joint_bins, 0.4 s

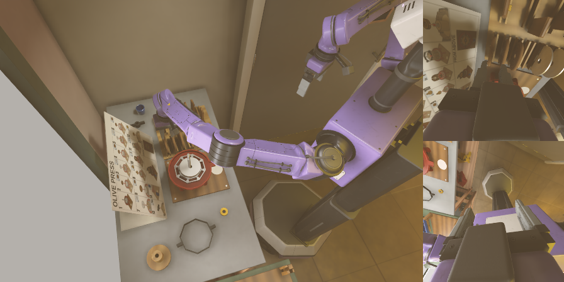R joints 156 14 78 107 4 -100 111, 259 40 432, 0 0 -100, 0 -100 0, 94. L joints 107 45 49 63 -47 -83 9, 617 424 139, 4 9 -100, -45 -89 -10, 29. Torso joints 799. Base. Camera 69 732 1085, 35 -38 -86, -71 -70 2

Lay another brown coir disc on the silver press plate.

128 128 128 128 128 128 128 255 116 121 132 106 142 125 114 80 128 128 128 128
